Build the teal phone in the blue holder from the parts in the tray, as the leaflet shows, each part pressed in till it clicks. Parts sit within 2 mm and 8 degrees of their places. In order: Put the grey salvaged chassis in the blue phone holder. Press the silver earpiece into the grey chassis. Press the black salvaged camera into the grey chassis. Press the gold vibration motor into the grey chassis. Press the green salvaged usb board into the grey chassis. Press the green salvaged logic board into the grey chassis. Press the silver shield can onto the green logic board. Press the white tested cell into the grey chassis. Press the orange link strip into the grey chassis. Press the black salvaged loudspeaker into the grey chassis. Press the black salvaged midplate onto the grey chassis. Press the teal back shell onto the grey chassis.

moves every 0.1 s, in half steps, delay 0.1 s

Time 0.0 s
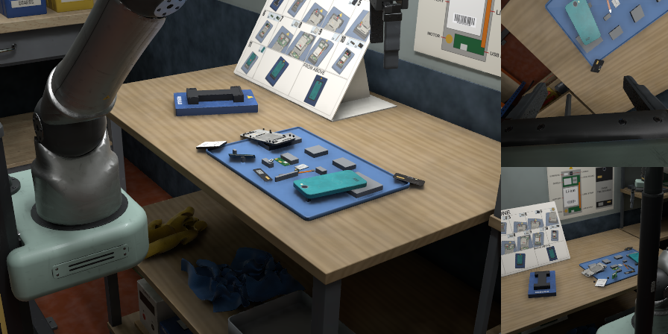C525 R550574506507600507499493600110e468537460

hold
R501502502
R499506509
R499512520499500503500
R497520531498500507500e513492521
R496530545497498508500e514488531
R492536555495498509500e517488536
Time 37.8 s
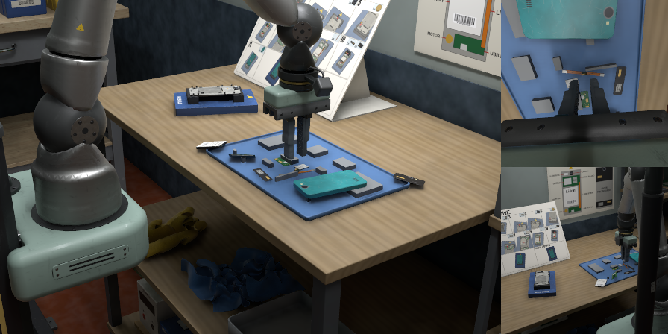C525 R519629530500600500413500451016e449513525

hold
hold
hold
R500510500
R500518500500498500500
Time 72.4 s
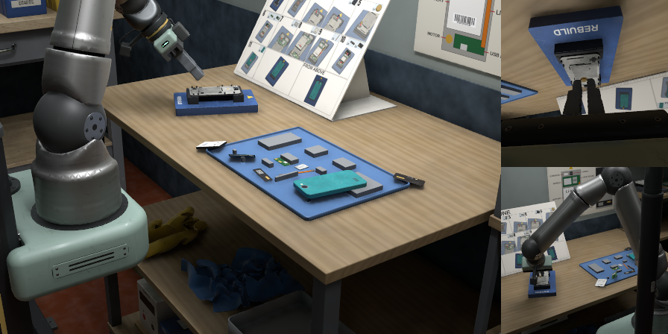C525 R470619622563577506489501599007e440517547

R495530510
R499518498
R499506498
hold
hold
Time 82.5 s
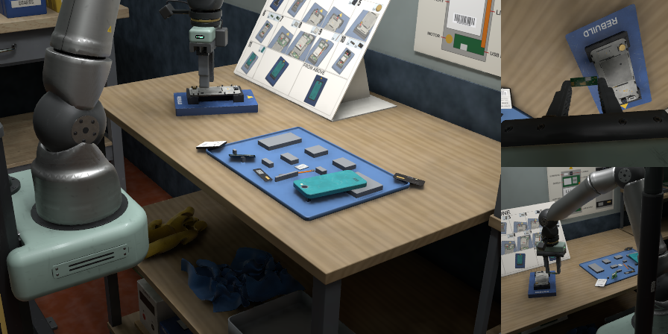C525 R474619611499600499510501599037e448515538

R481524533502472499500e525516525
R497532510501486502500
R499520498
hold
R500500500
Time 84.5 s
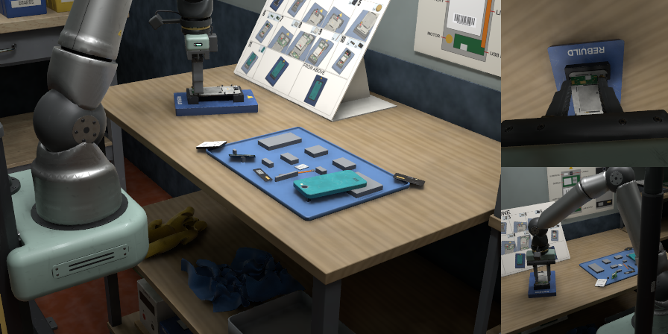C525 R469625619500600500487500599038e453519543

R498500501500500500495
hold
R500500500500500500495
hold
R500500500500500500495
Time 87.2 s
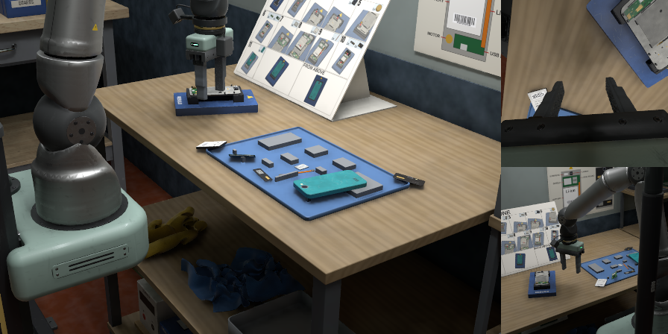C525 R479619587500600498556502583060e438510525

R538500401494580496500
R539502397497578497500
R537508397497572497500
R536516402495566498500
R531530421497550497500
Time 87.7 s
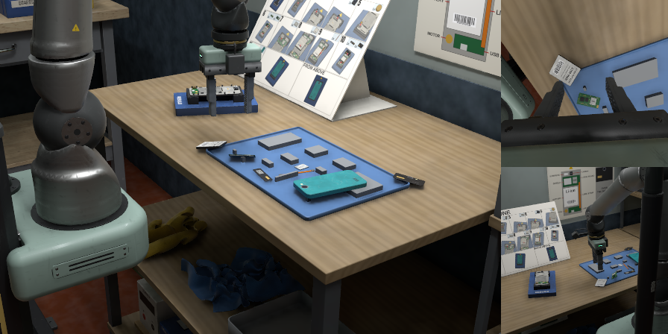C525 R490620559499600495598502522060e431509517

R522542442497536497500
R512544470497522497500
R505538490499512498500
R499522498
hold
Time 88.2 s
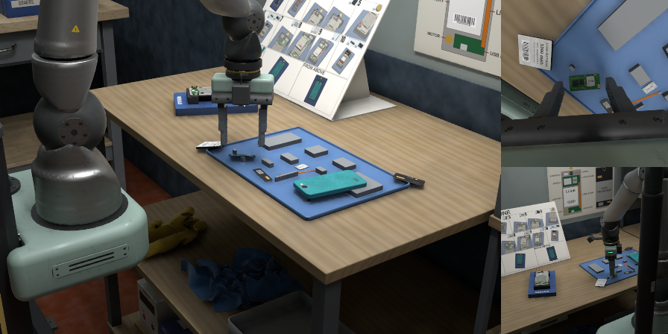C525 R495630546499600493599500490060e437509518

hold
hold
R501508502502498499500
R501516502506496500500
R501516502
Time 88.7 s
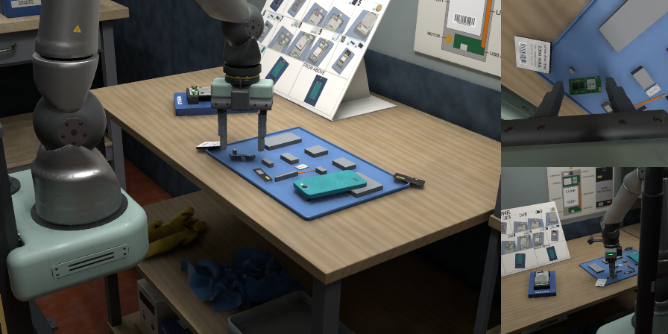C525 R495632546500600495600500491060e438510518

R500512500
R500508500
hold
R500502500
R500502500500500500495
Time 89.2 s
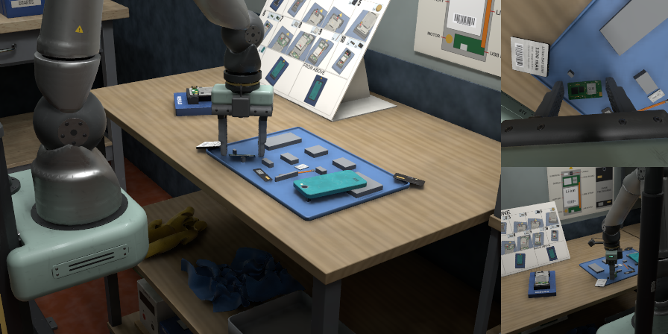C525 R495634546500600496600500491060e440510519

R500500500
R500500500500500500495
hold
R500500500500500500495
hold
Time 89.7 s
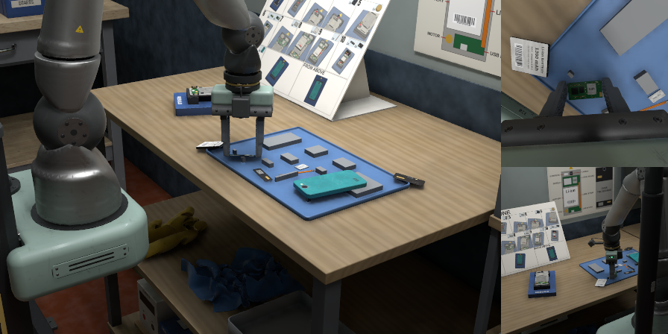C525 R495634546500600496600500491049e440510519

R500500500500500500495
R500500500500500500504
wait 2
R500478500
R500454504501502497500
R497442525502514495500
R495440553503526490500
R494452582505538485500
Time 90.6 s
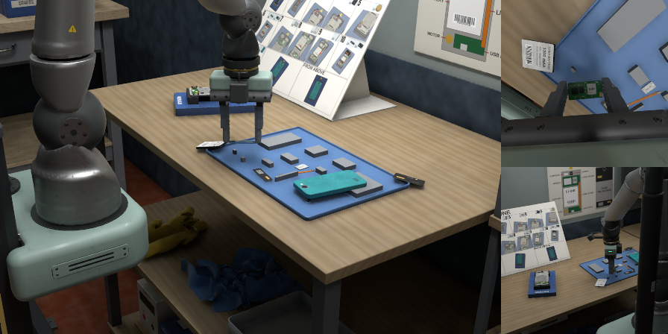C525 R495626548502600497599498487049e433509517

R490472601507548480500
R492488611511554479500
R491494613516558476500
R490498610519560477500
R490500605522558479500
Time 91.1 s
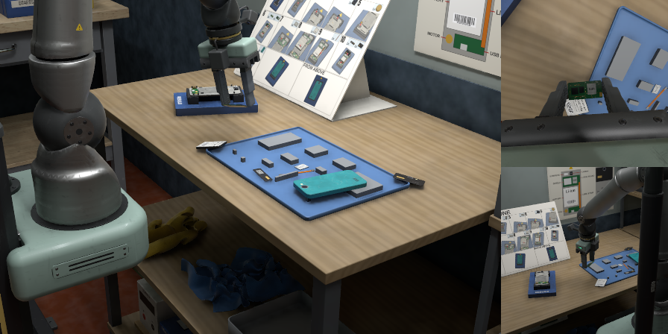C525 R493618576520598500581484443049e432509520

R491502607523558478500
R490502611526558479500
R490502611527554481500
R491502609528548483500
R493506595522538485500
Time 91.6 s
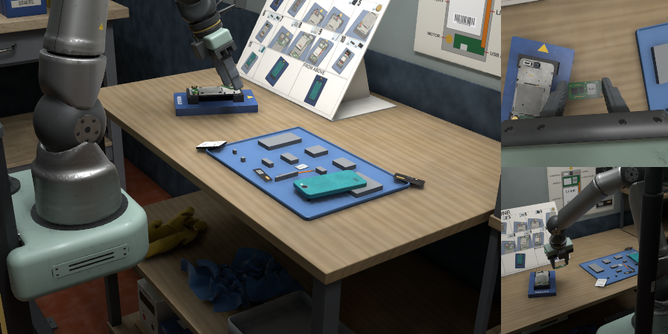C525 R490619606540591504536489407049e441513534

R493510576517526489500
R497520546512516493500
R500530515507510497500
R500524500
hold
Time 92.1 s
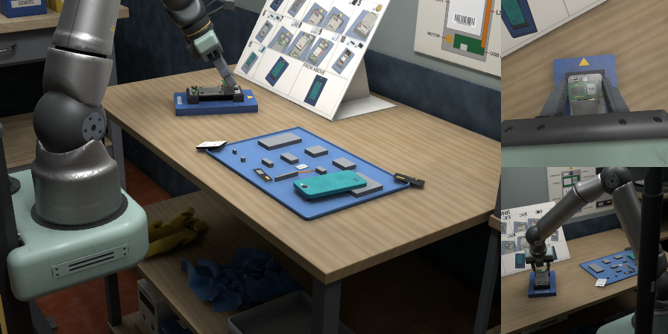C525 R488623623550586506513500401049e445518548

hold
hold
R500502500
R500504500501500502500
R500506500
R502506499
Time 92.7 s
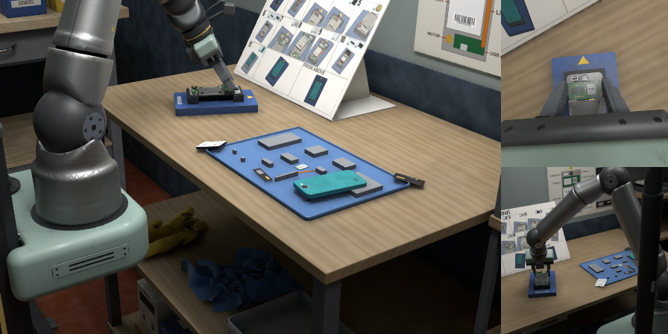C525 R488625623549587507512501401049e445518549

R500504500
R500502500500500500510
R500500500500500500507
hold
hold
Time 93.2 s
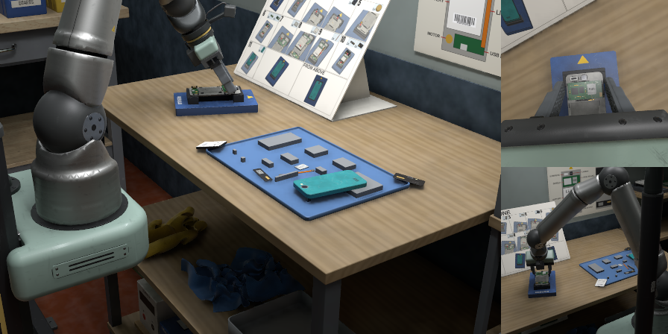C525 R488626623549587507512501401056e445519549

hold
R500494500
R501490502500500500495
R500492506
R500498511500500500495
R499500509
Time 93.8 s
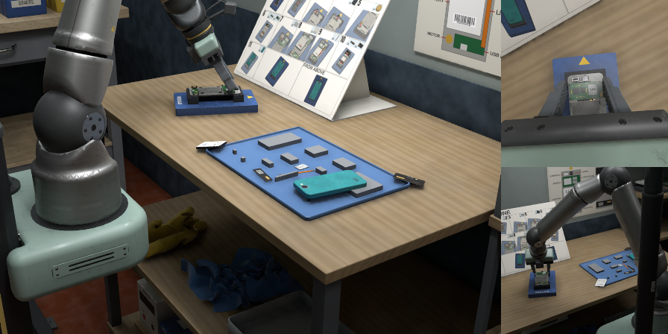C525 R488624623549587507512501401051e445518549

R500500504500500500495
hold
R500500500500500500495
hold
R500500500500500500495
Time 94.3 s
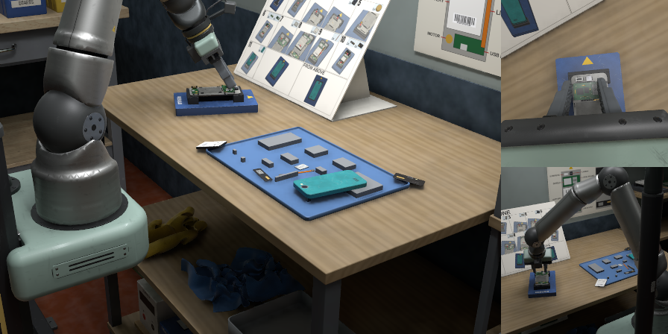C525 R488624625549587507512501401036e445519549

hold
R500500500500500500495
hold
R500500500500500500495
hold
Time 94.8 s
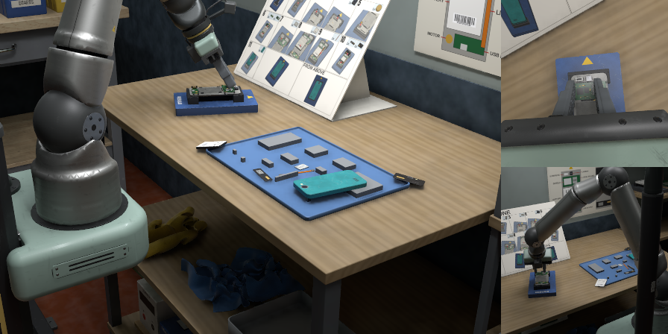C525 R488624625549587507512501401026e445519549

R500500500500500500495
hold
R500500500500500500495
hold
R500500500500500500497
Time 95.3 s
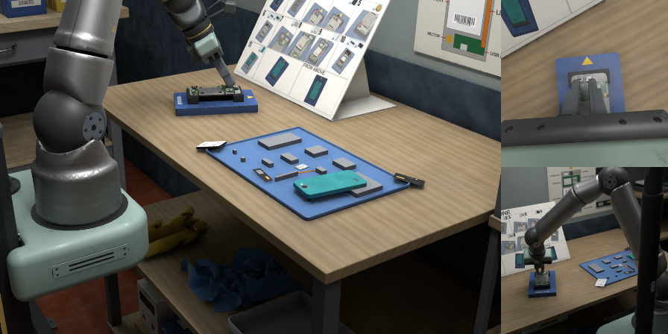C525 R488624625549587507512501401011e445519549

hold
R500500500502500499497
hold
hold
R500504500
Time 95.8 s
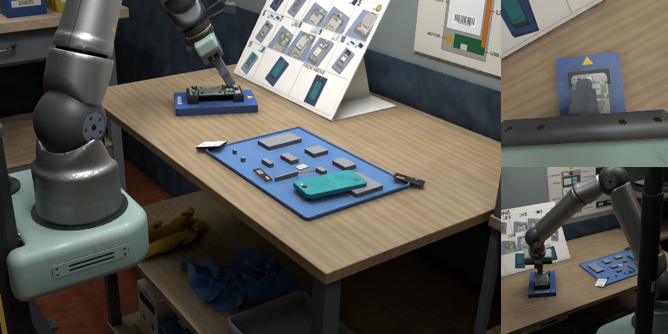C525 R488624625549587508512502401000e445519549

R500508500
R500512500
R500512500
R500516500
R500516500
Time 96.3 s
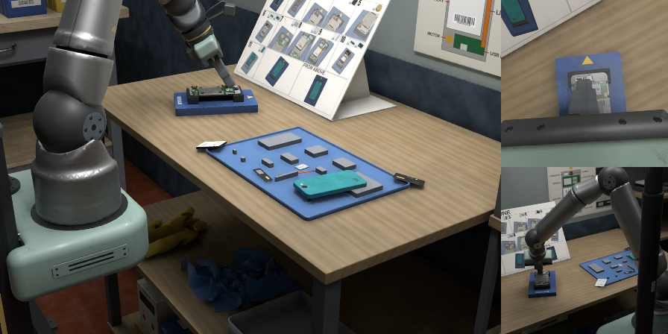C525 R488625625550587508512502401000e445519550

hold
hold
R502496499496500501500
R504476494494496502532
R513466467487486501500
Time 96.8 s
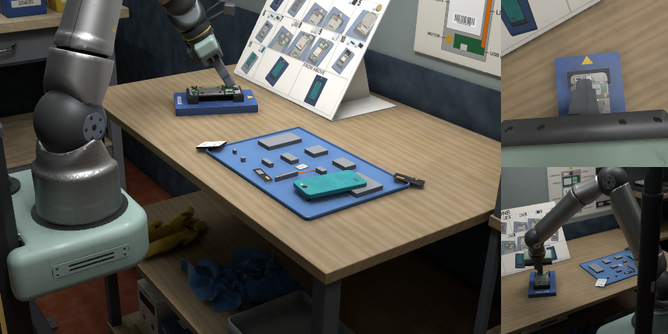C525 R488624624549587506513500401000e445519550

R524470435477476501500
R533480414464464501500
R536488402456456502500
R539494398451450506500
R539496398445444509500
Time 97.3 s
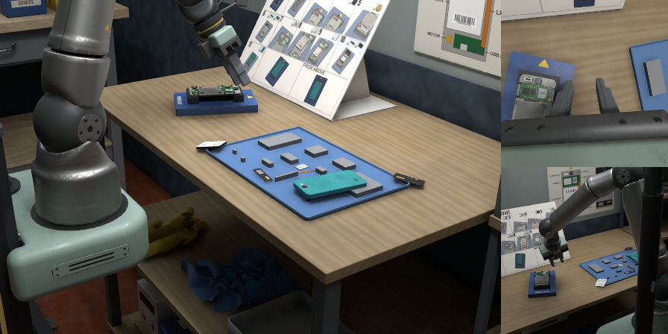C525 R496618603548588495543472414032e443514538

R536498402444442511500
R536498406445442513500
R536498406445442518500
R534498407445444519500
R534500407446444521500
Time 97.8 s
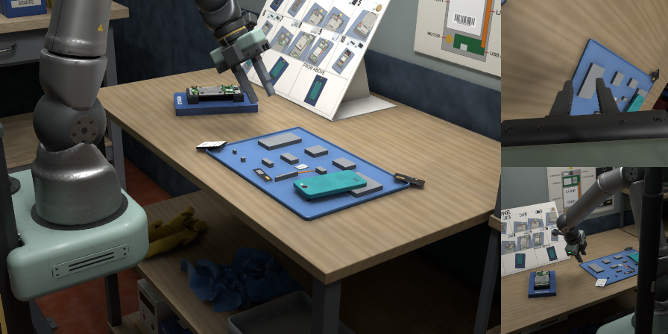C525 R507617576544586475582450473032e443512530

R536500406448444525500
R537504404448446527500
R538508401449450529500
R537518404455456528500
R534528411463462525500
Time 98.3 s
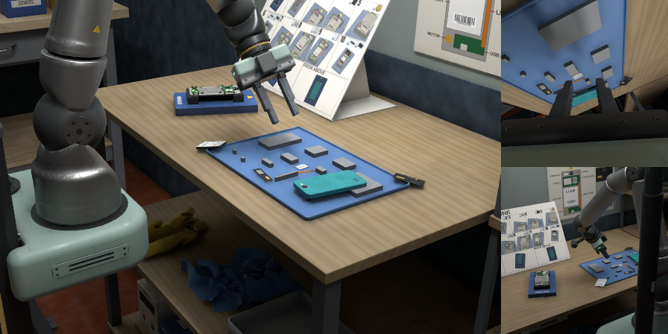C525 R517619550540580456589476538032e445512527

R528536429471470520500e537510496
R521542449478478515500
R512540471487488510500
R506534487493494505500
R503520497
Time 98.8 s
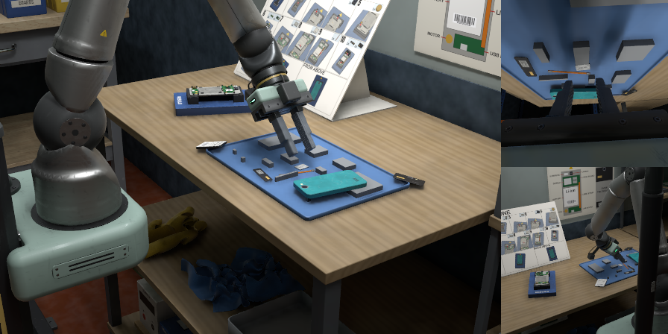C525 R523629535538576447581500559032e455515527

R500506500
hold
hold
R502508499
R503516497
R503516497
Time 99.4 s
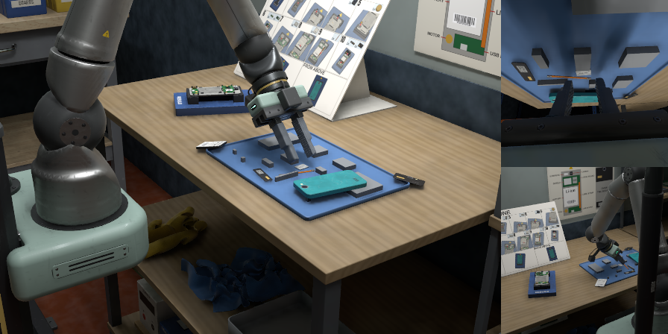C525 R523631534539576447580500560032e458516528

R501510497
R501508497
R502506499
hold
R500502500500500500495
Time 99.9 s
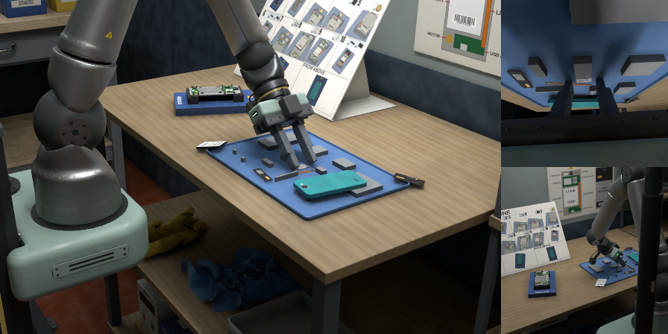C525 R523634534539576447580500560032e460517529

hold
hold
R500502500500500500495
hold
R500502500500500500495
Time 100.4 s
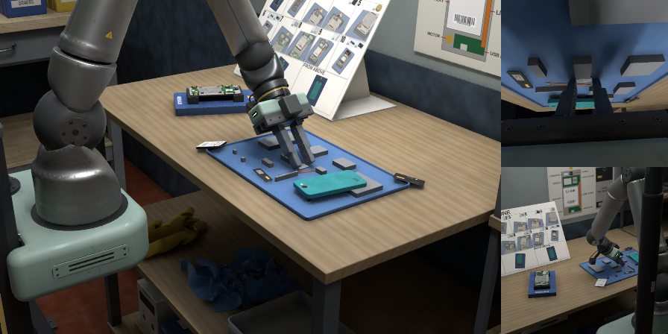C525 R524634534539575447580500560022e460517529

hold
R499502498500500500495
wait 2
R500482500
R499462503503502501500
R491448521509512501500
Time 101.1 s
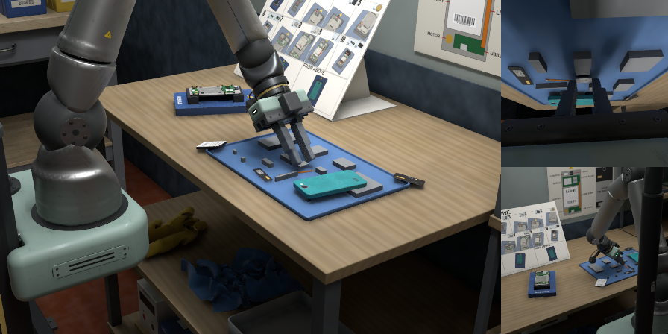C525 R523631534539575447580500560021e459517528

R483444543515524500500
R471454567522536500500
R463468586525544503500
R461482593526552505500
R459492593526560505500
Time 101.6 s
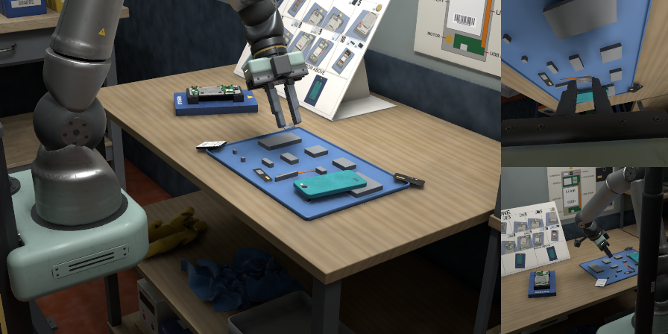C525 R516619551523585453595492531021e452514527

R461498593522564506500
R462502590518564508500
R463504586514564509500
R464502583511566511500
R465502585505568513500
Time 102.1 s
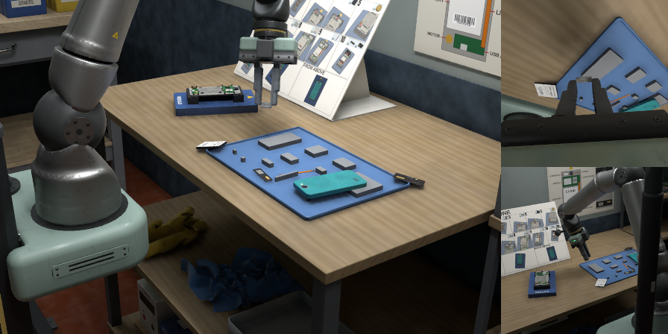C525 R505619575491593464596498471021e460518535

R464502583501566514500
R463502586498566516500
R463500586492566518500e541538538
R462500590488564520500
R461500593487560520500
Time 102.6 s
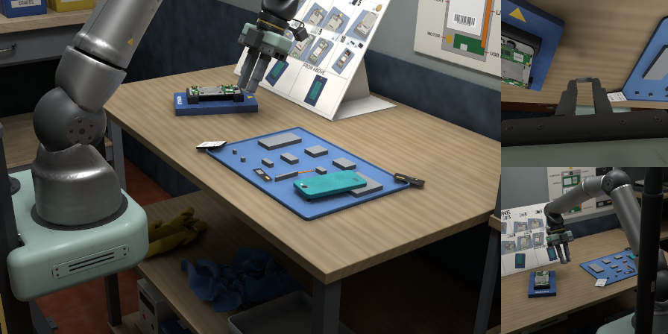C525 R495618599459588478559507419021e470527545

R459500593485552521500
R462500588484546519500
R469504575487536516500
R475512557490526513500
R486524531494516507500
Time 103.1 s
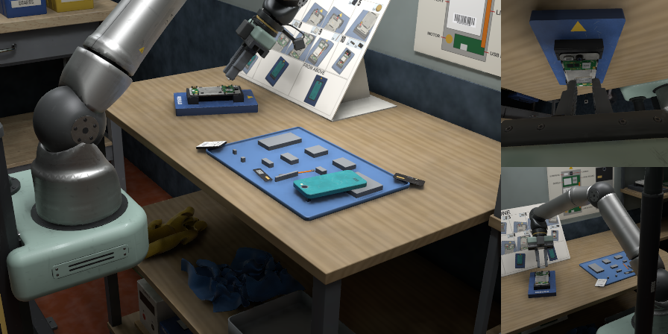C525 R485619623437577489519501402021e476539558

R495528509497508503500
R500518500
hold
hold
R502500499
hold
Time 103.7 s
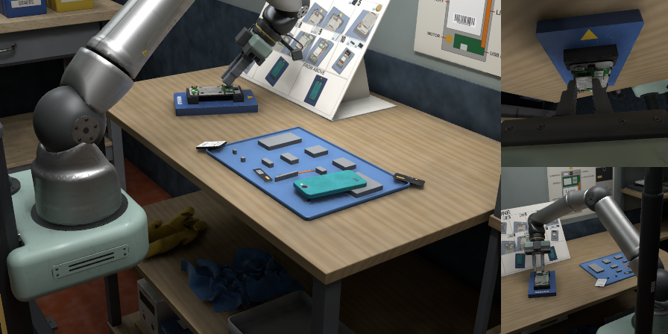C525 R484623625435575490513499401021e478542561

R500502500
R499504498
R499506498
R500506500
R500506500
R500504500500500500510
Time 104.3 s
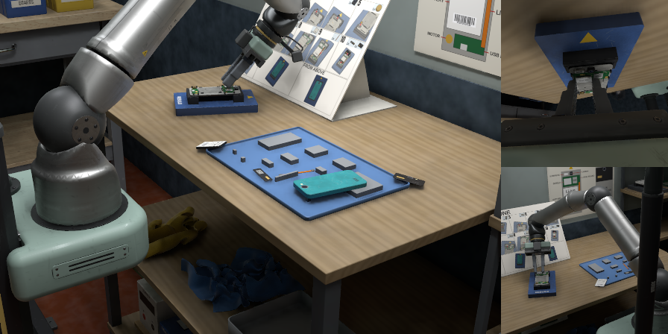C525 R484624625435575490513499401021e478543561

R500500500500500500506
hold
R500496500
R500492500500500500495
R500492500
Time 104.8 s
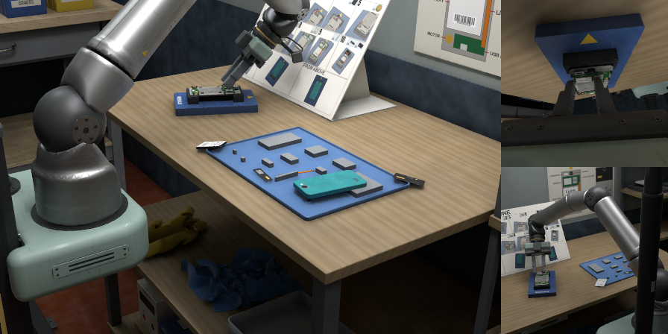C525 R484624625435575490513499401027e478543561

R500496500500500500495
hold
R498500501500500500495
hold
R500500500500500500497
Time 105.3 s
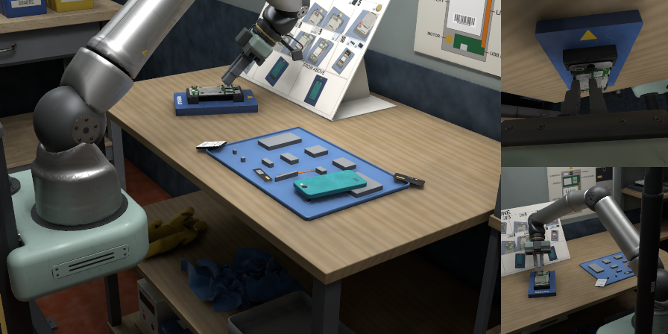C525 R484623625435575490513499401012e478542561

hold
R500502500500500500497
hold
hold
R500504500
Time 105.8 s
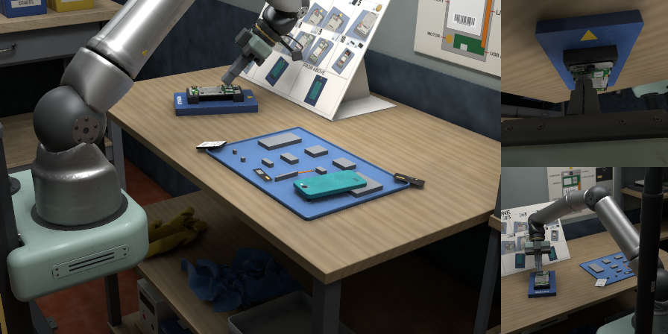C525 R484623625435575490513499401000e478542561

R500508500
R500510500
R500512500
R500516500
R502516499
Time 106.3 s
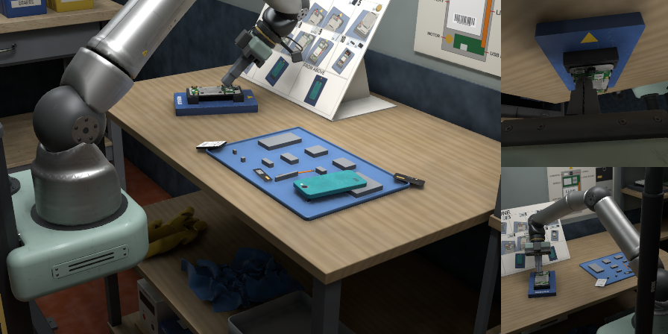C525 R484624625434575490513499401000e478543561

hold
hold
R501496497
R501476491498502494540
R495468461496506489540
R492476426493508483540
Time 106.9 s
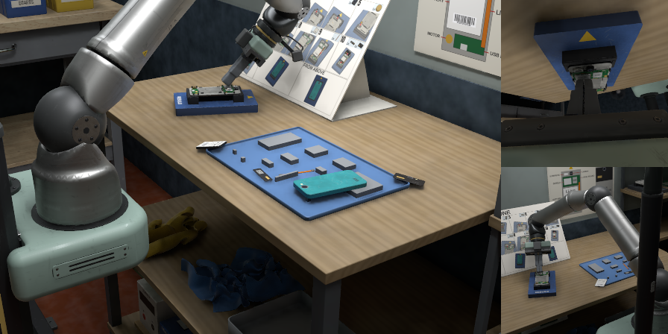C525 R484622624435575490513498401000e477541560

R493486402491512478523
R492492392489516472500
R492496387488520468500
R491498385488522468500
R489500386489522468500
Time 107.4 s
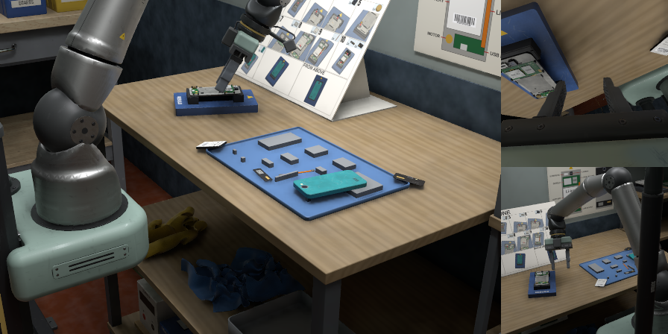C525 R482619598452587491497488401053e461521543

R490502388489522466500
R492508392492522469500
R492516398493520472500
R494532419496514478500
R496544446497510486500
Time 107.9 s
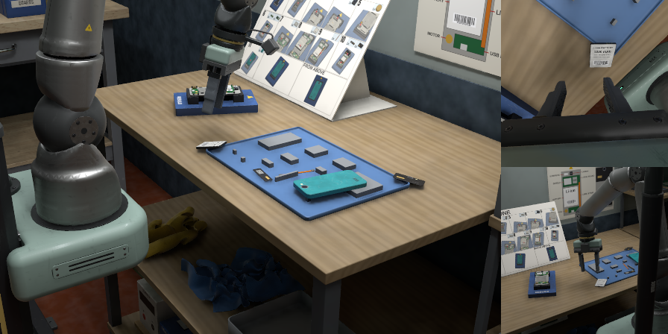C525 R479621567478597491472485405053e438510523

R497546471497506493500
R498538490498502494500
R498522501
hold
hold
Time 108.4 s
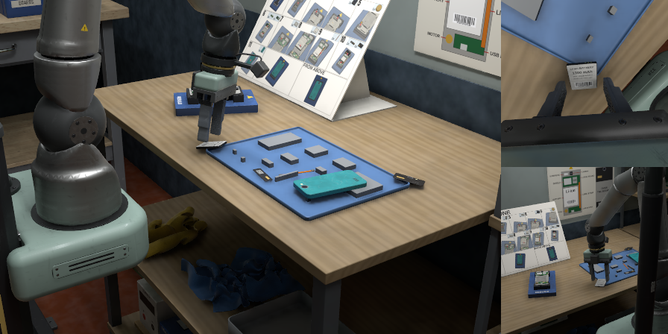C525 R478631560486598490466486407053e438510523

hold
R500508500
R500518500500502500500
R500518500
R500510500
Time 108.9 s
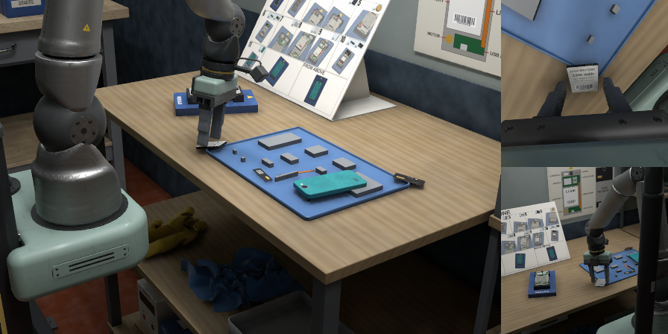C525 R478633560485598490465486407053e439510524

R500506500
R500504500
hold
hold
R500500500500500500492
hold
